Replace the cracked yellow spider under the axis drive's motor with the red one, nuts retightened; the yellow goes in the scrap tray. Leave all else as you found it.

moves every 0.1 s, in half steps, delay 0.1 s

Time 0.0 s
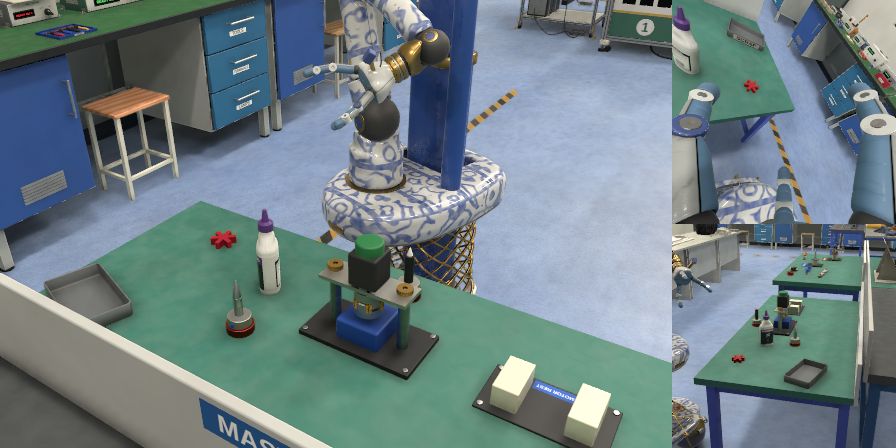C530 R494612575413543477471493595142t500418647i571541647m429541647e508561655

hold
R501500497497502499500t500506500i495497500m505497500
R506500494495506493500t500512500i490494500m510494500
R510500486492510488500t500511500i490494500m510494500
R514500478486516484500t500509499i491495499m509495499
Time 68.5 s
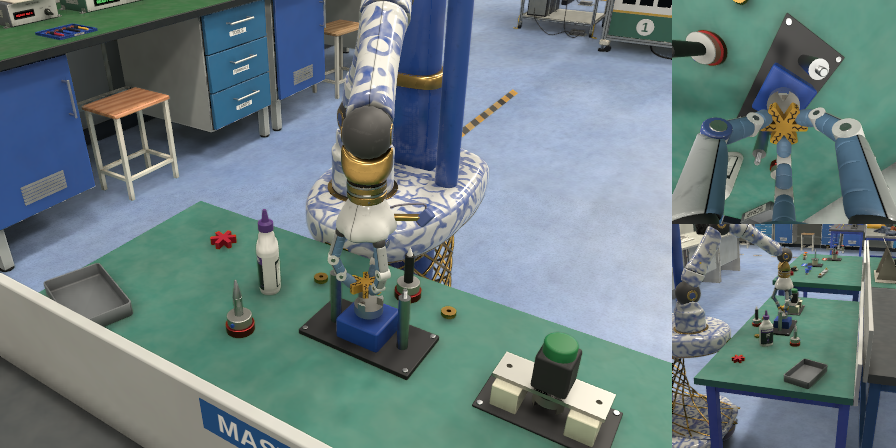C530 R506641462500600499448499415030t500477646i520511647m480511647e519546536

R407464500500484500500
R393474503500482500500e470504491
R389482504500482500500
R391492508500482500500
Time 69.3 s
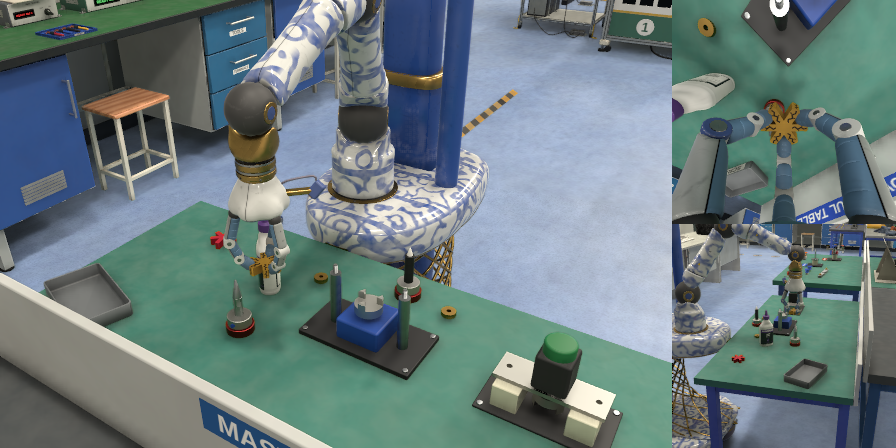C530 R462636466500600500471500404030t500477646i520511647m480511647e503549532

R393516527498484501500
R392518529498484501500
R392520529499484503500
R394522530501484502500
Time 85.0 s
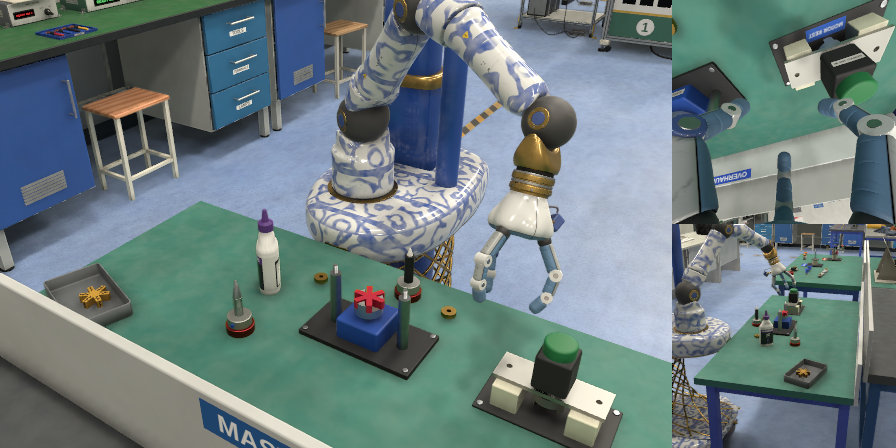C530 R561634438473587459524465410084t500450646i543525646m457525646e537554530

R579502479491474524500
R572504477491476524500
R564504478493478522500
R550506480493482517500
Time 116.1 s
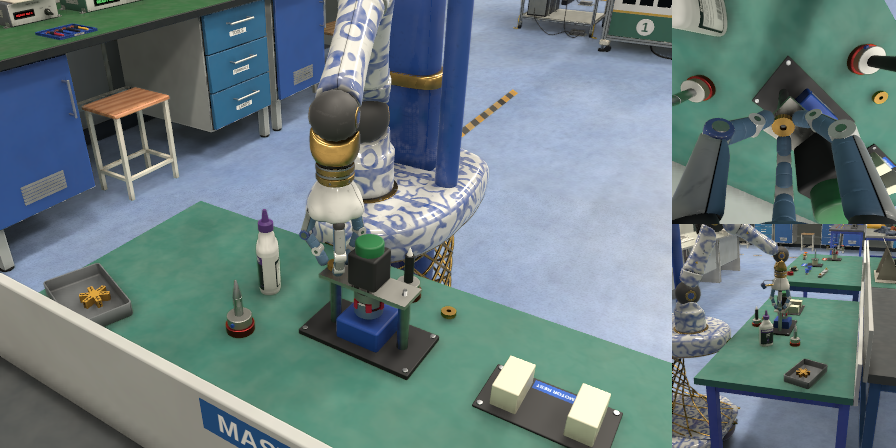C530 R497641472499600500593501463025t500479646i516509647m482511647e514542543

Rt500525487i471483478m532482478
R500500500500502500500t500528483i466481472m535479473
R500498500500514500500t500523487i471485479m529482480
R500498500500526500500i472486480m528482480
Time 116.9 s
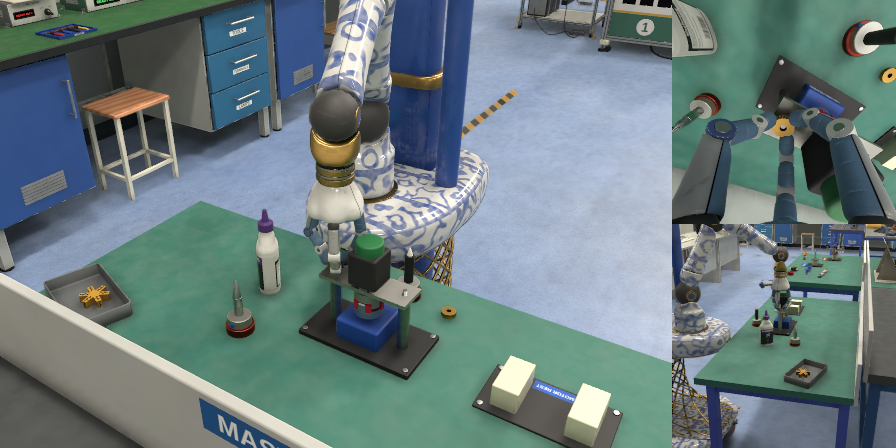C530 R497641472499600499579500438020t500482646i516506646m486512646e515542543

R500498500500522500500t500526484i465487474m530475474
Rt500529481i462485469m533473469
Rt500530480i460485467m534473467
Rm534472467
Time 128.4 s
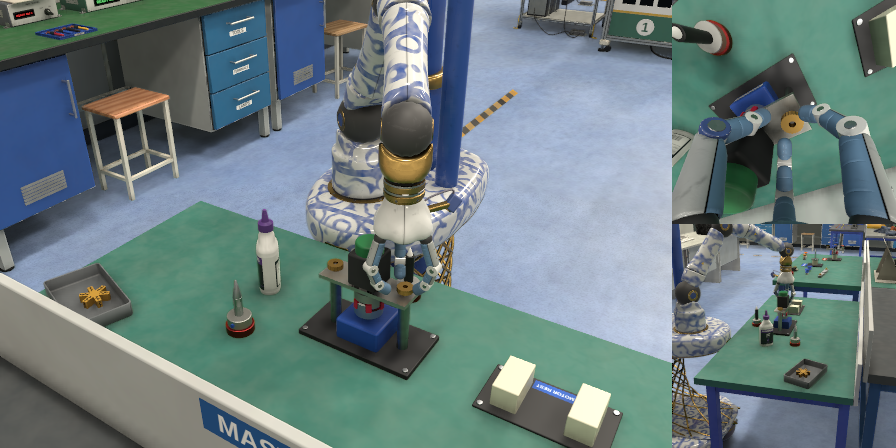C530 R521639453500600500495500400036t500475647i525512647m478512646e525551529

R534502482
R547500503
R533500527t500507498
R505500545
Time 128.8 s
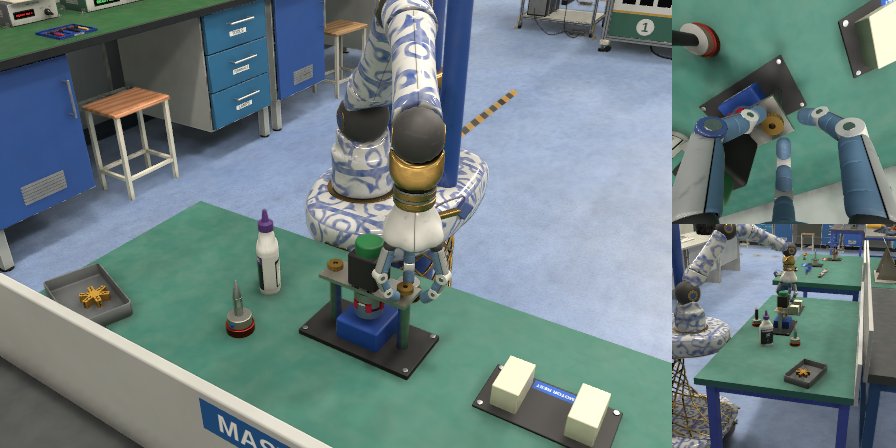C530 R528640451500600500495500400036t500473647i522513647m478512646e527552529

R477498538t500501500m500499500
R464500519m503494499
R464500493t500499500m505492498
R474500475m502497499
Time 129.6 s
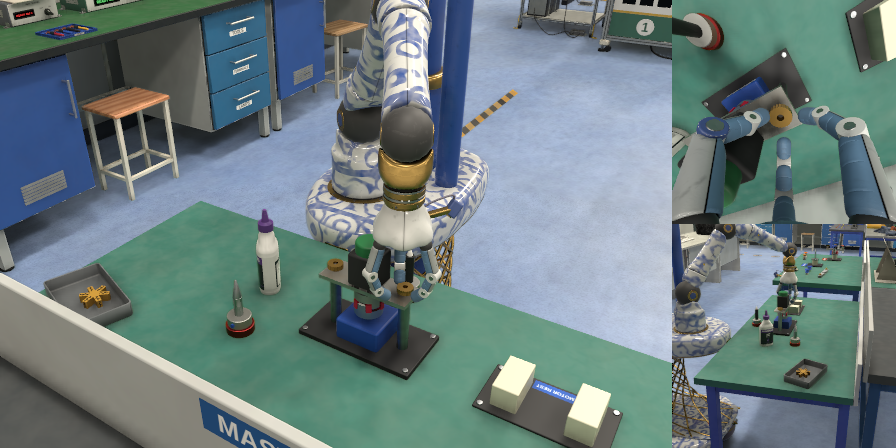C530 R522640450500600500495500400039t500468648i522513647m478512646e526553527

R533500529t500508498
R505500545
R477498538t500501500e495480529
R465500516m503493499
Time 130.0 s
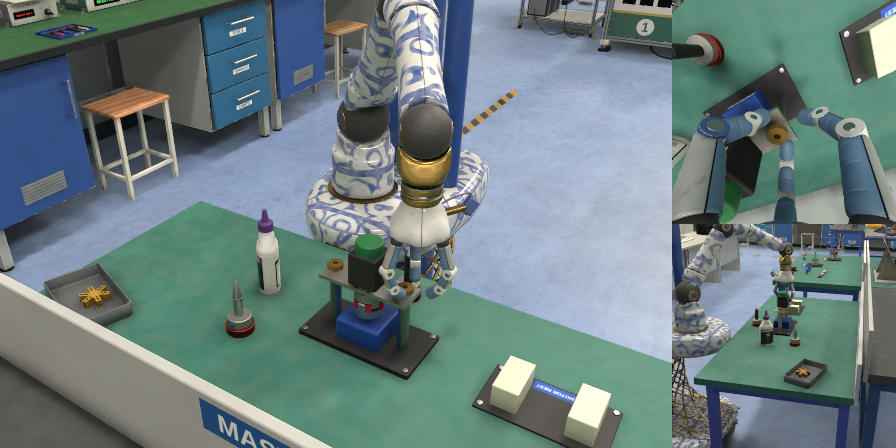C530 R527640456500600499495499400039t500475646i522513647m474520648e526549533

R466500493m504492499
R474500473t500499500m502497500
R493500462m500499500
R510502461m500501500
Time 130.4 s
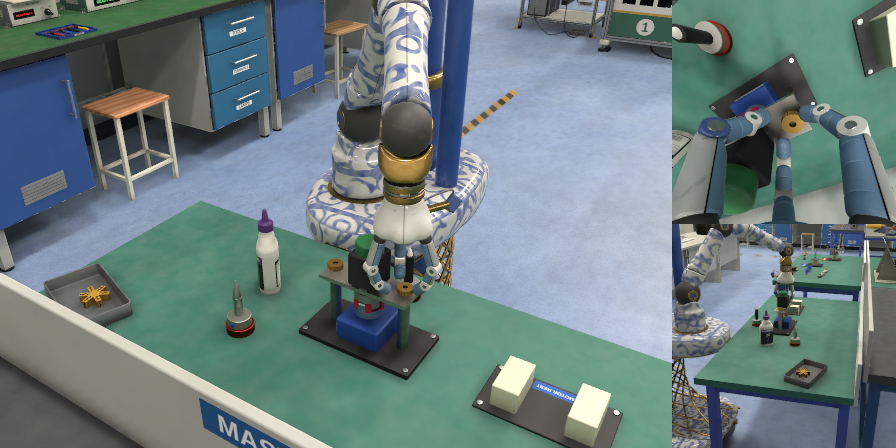C530 R521640453500600500495500400036t500474647i525513647m478512647e525551529

R534500482
R546500505t500504499
R535500528t500508498
R505500545
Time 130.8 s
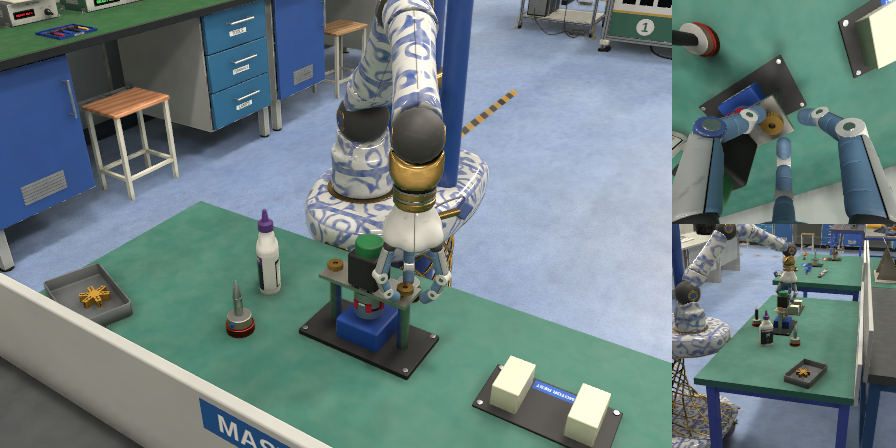C530 R528640451500600500495500400036t500473647i522513647m478513647e528552529

R476498536t500501500
R464500517m503494499
R464500493m504492498
R474500475t500499500
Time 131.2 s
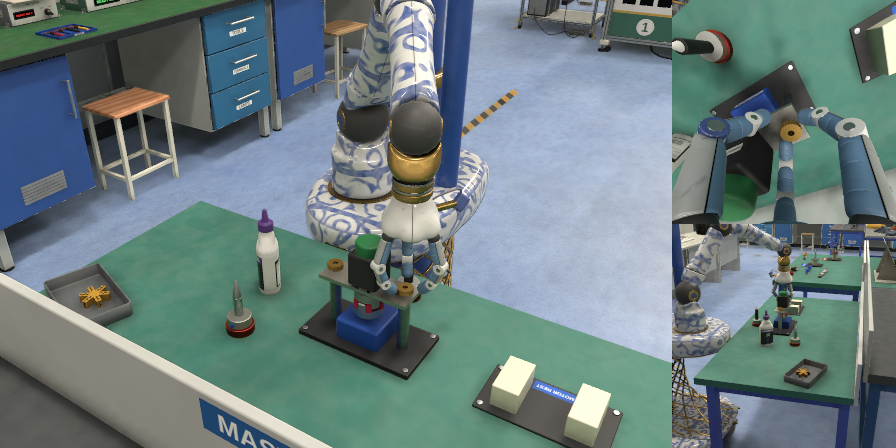C530 R523640456500600499495499400036t500475646i523513647m478515647e525549532

R491500463m500498500
R512502462
R534500482
R546500503
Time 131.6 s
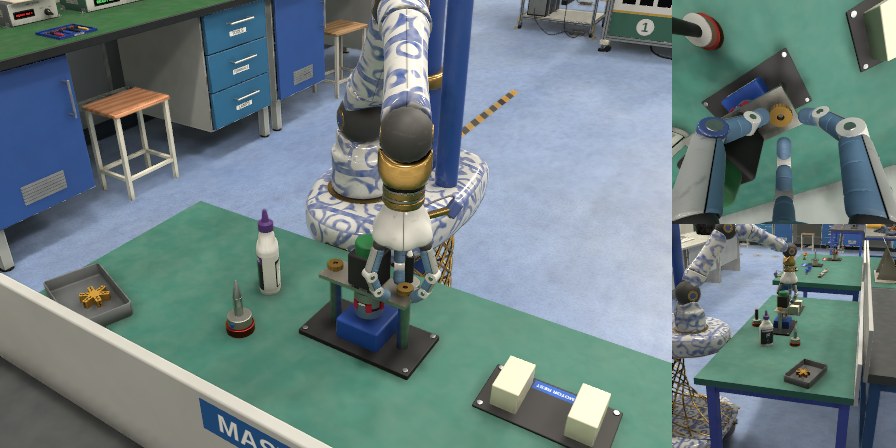C530 R523640450500600500495500400039t500469648i522513647m478513647e526553527

R533500527t500508499
R505500545t500505499
R479498537t500501500
R464500517m503494499
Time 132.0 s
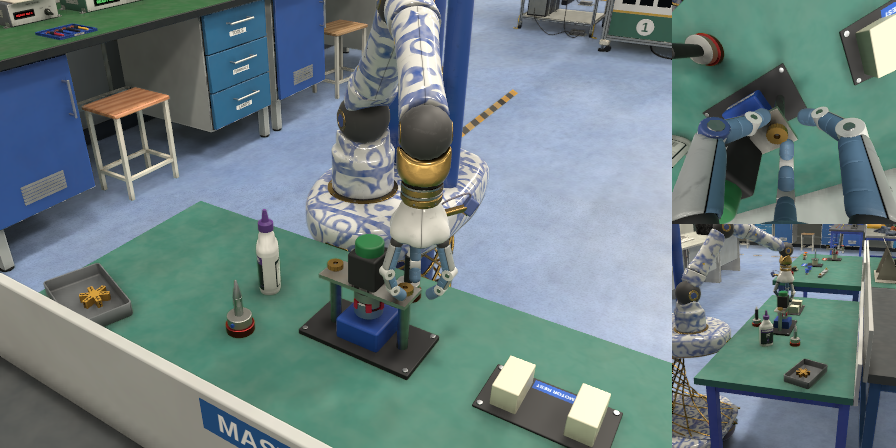C530 R527640456500600499495499400039t500476646i522513647m475521648e526549533

R463500492m505492498
R474500475m502497499
R493502462
R512502462m499500500
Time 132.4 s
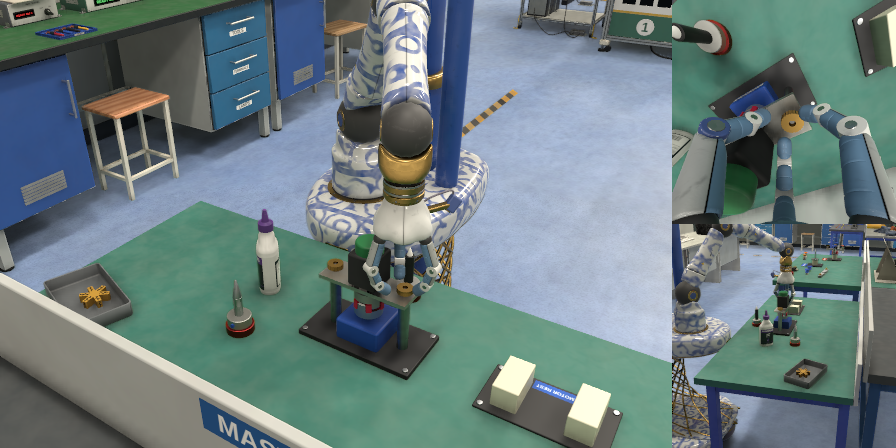C530 R521640454500600500495500400036t500475647i525513647m479512646e525551529

R534500482e521514486
R545500501
R518500515t500507498
R483500523t500505498
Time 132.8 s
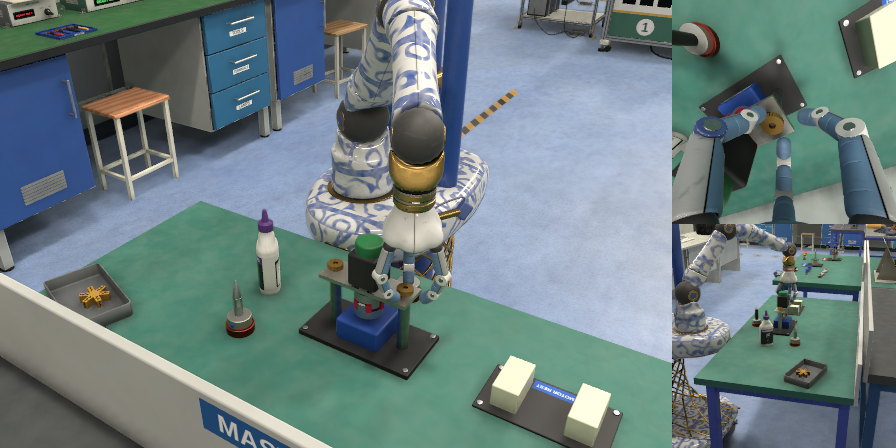C530 R527640451500600500495500400036t500473647i522513647m478513647e528552529

R475498519t500501500
hold
hold
Rt500499500
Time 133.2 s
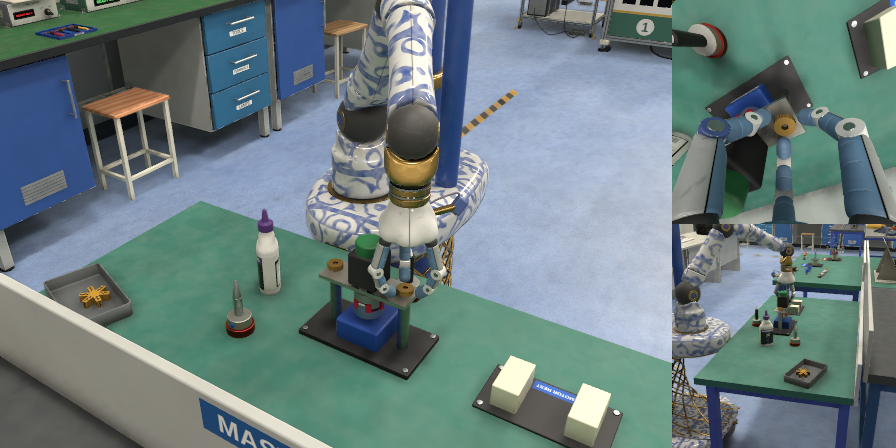C530 R524640454500600500495500400035t500475647i522513647m478513647e526551531

R503500497
R519500487
R532500483
R522500507
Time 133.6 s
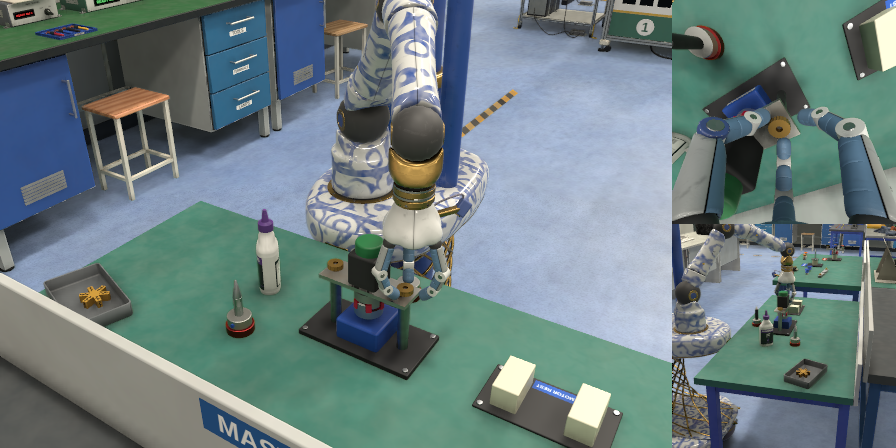C530 R527640452500600500495500400035t500474647i522513647m478513647e528552529

R500500536
R476498536
R464500517m503494499
R463500492m505492498
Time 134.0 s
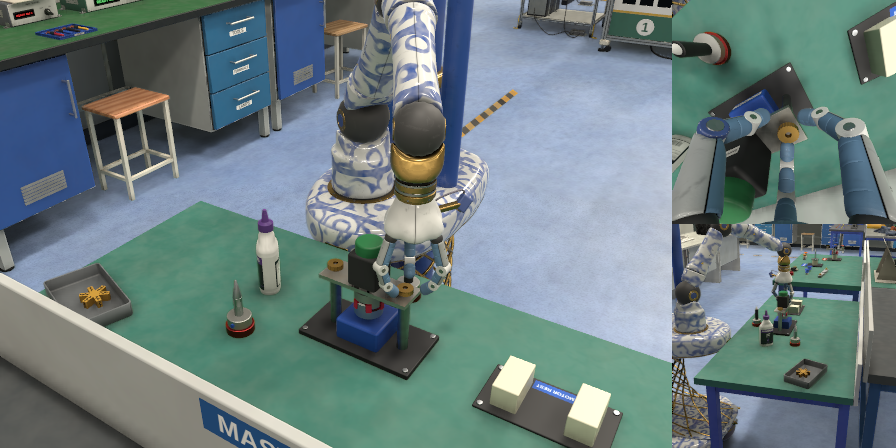C530 R524640457500600499495499400037t500474647i522513647m476515647e526549533

R474500473m502497499
R493500462
R510500463m499500500
R534500482
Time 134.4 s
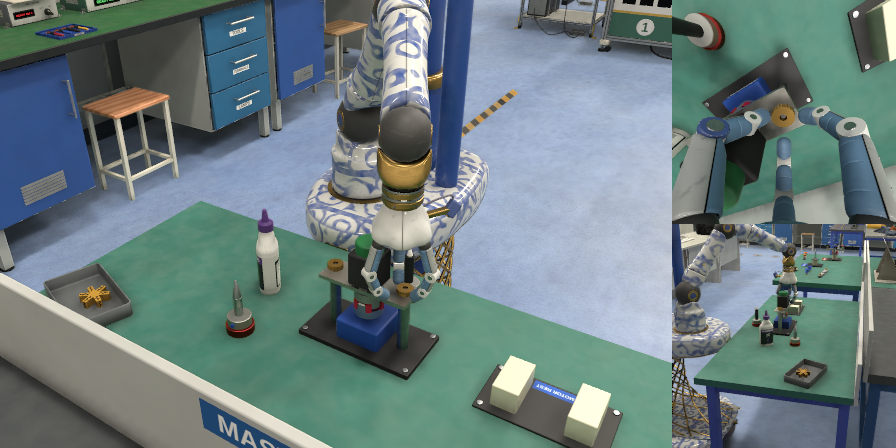C530 R522640450500600500495500400038t500470647i522513647m478512646e526553527

R546500503t500504499
R533500529t500508498
R505500545
R478498535t500501500
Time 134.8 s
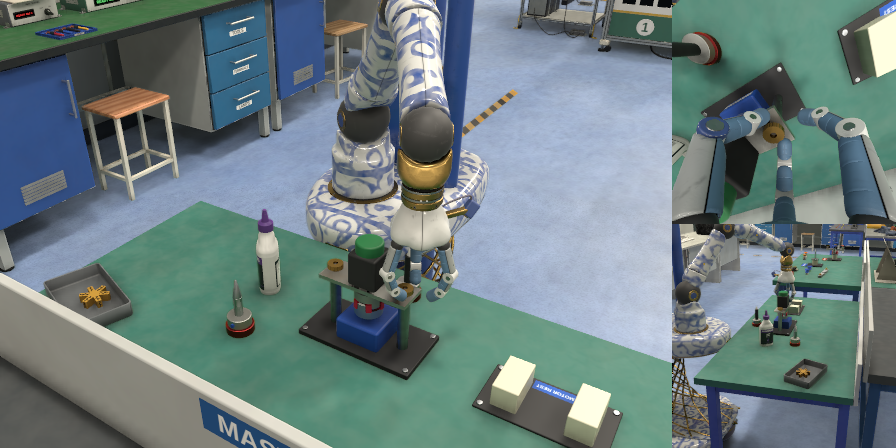C530 R527640454500600499495499400039t500475646i522513647m476520647e527550531

R464500517m503494499
R464500493m505492499
R474500475m502496500
R491502463m500498500
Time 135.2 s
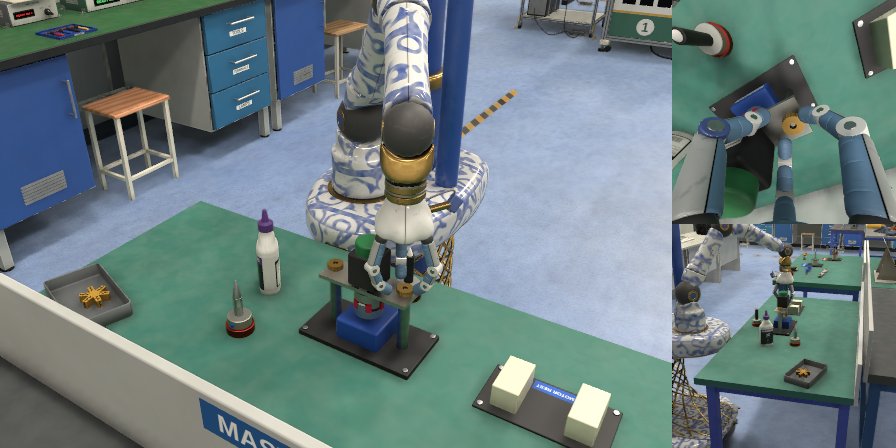C530 R522640454500600500495500400036t500475647i526512647m479513647e525550531

R510502461m499500500
R533500480e523514486
R547500503
R535500528t500508498
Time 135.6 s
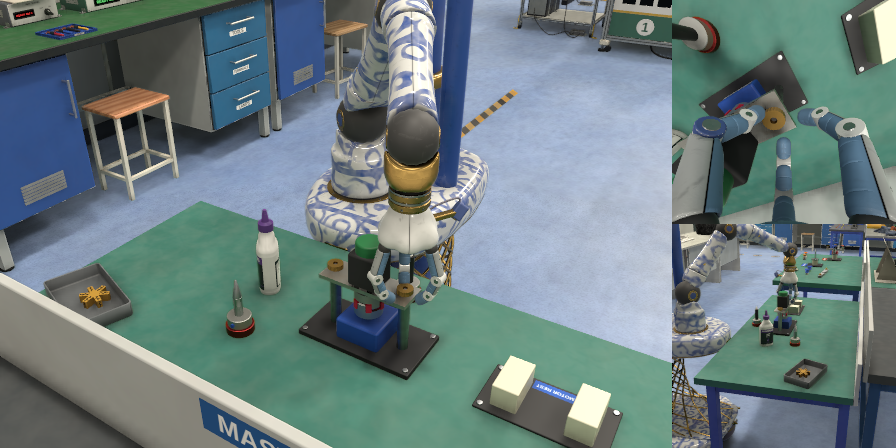C530 R526640450500600500495500400038t500471648i522513647m478512647e528553528

R507500544
R477498538t500501500
R462500518m502494499
R462500494t500499500m503490498
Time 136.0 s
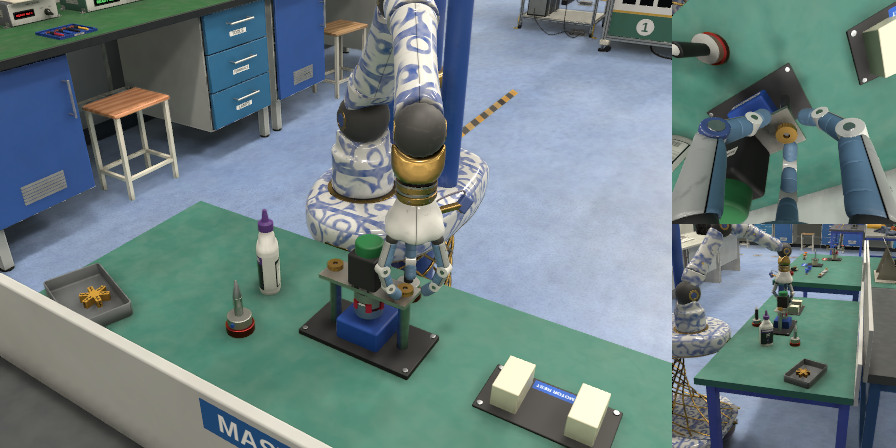C530 R524640456500600499495499400037t500475647i522513647m477516647e526549533

R474500475m501495499
R493500462m499498500
R510500463
R536500481
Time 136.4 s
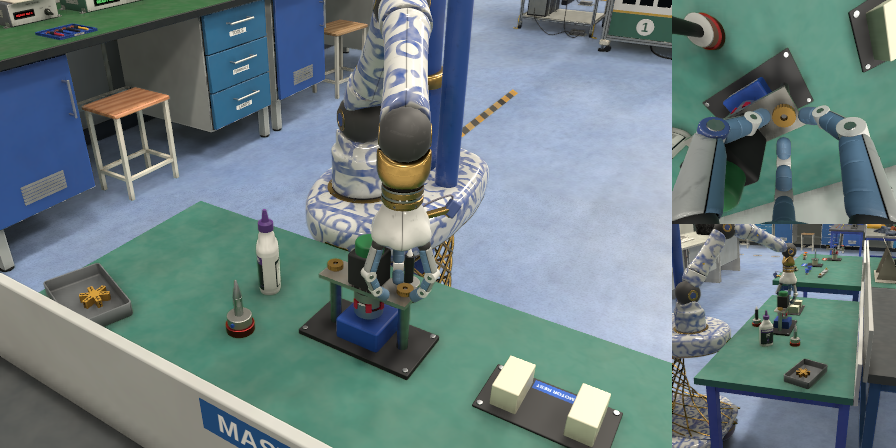C530 R522640451500600500495500400038t500471647i523513647m478512646e526553527

R545500501
R522502516t500508498
R484502522500496500500t500506499
R476500517500480500500t500501500
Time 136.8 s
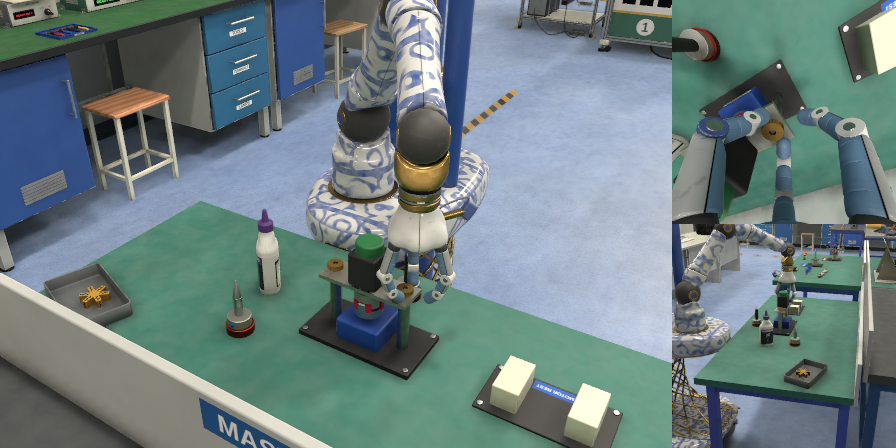C530 R525640453500600500496500400035t500475646i522513647m478512646e527551529

R490500508500462500500
R498500501500470500500
R500500500
hold
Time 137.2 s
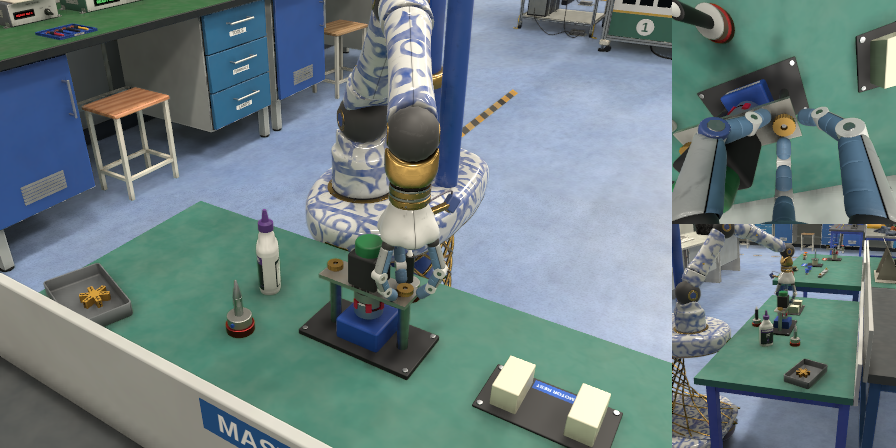C530 R524641453500600500514500401035t500475647i522513647m478513646e525551530

hold
Rt500503500i498498500m502499500
Rt500505500i496497500m504498500
Rt500505500i496497500m504498500
Rt500505500i496497500m504498500
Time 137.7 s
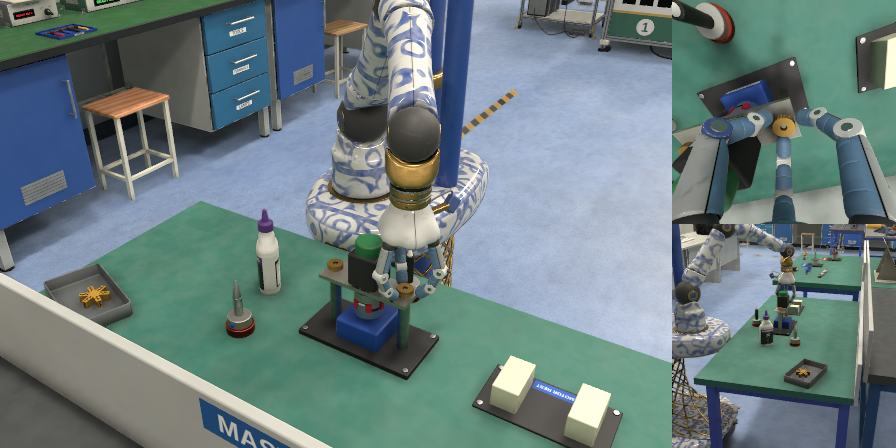C530 R524641454500600500514500401028t500479647i519511647m481511647e525551530

Rt500505500i495498500m504498500
Rt500500499i495498500m504498500
Rt500506497i492496496m507496496
Rt500520490i477486485m523487486
Rt500531481i465479470m535480471
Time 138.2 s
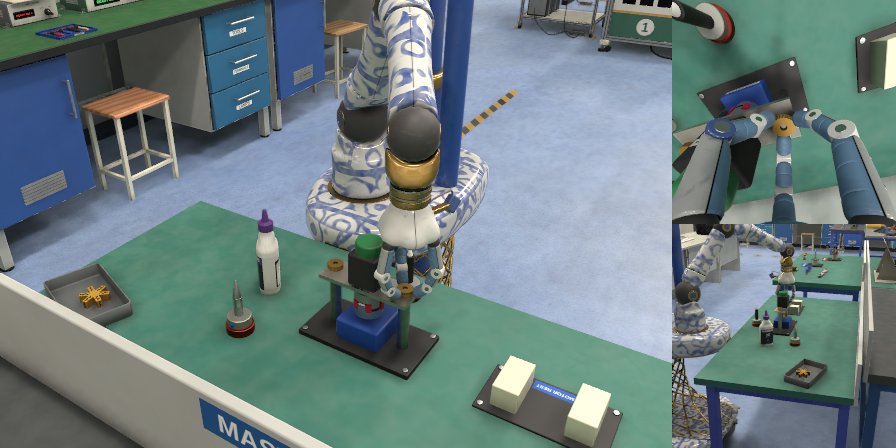C530 R524641453500600500514500401021t500481646i516509646m483509646e525551530

Rt500533478i463478466m538479467
R500498500500502500500t500532479
R499498498500514500500i464478467
R499496498500526500500i465477468
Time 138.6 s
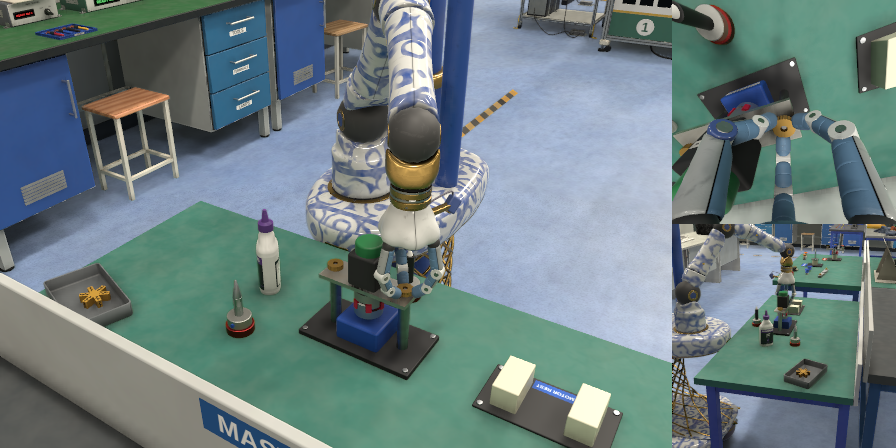C530 R524641454500600500510500400019t500483646i515509646m484509646e526551530

R500496500500532500500
R500498500500534500500
R500498500498536501500
R500496500498534501500i461481467m534476469
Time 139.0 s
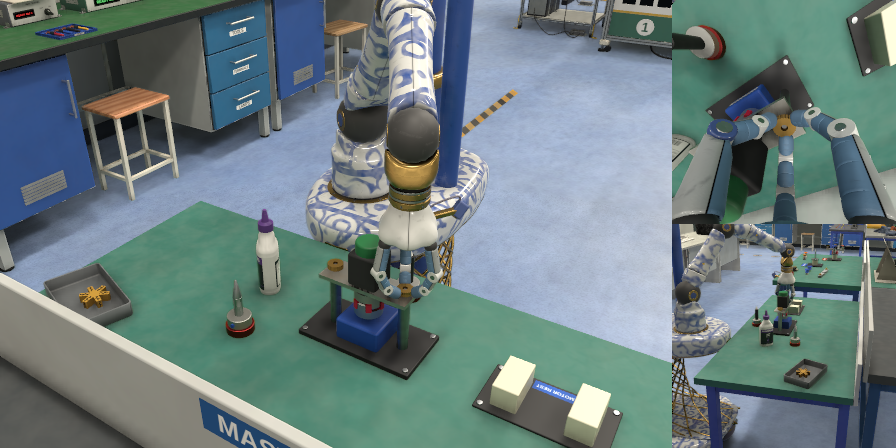C530 R524641454500600500485500401019t500483646i518506646m488511645e527551530

R502496499500520500500
R502498499500508500500i459484467m531474470
hold
Ri459485467m530473470
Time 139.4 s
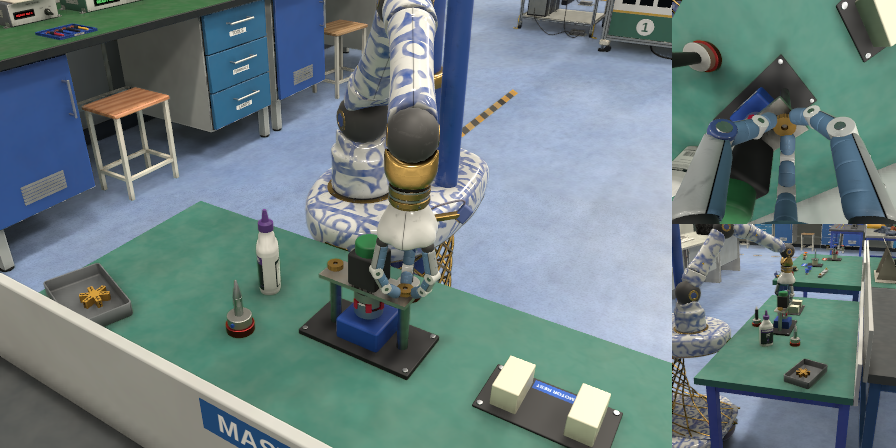C530 R523641454499600500476500403019t500483646i518505646m488512645e527551530

R502496499t500524486i468486478m526481480
Rt500509496i487495494m509492494
Rt500499500i500500501m500501500
Rt500499500i501500500m499500500
R502496499t500499500i501501500m499500500
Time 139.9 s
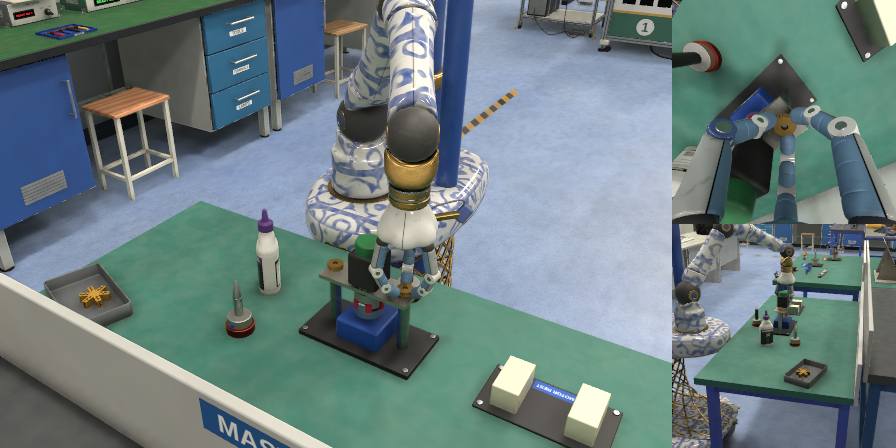C530 R523641454500600500476500403023t500481646i520505647m487513646e527551530

Rt500499499i501501499m499500499
Rt500495499i504504499m495502499
Rt500489500i506507500m489503500
Rt500491501i505507501m489502501
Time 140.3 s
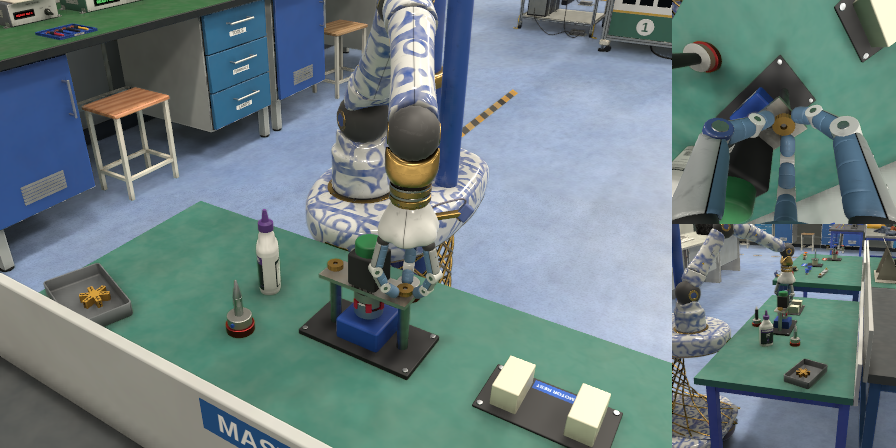C530 R524640453500600500476500403029t500477645i522508646m484514645e527551530

Rt500495501i503506501
Rm497500501
hold
hold
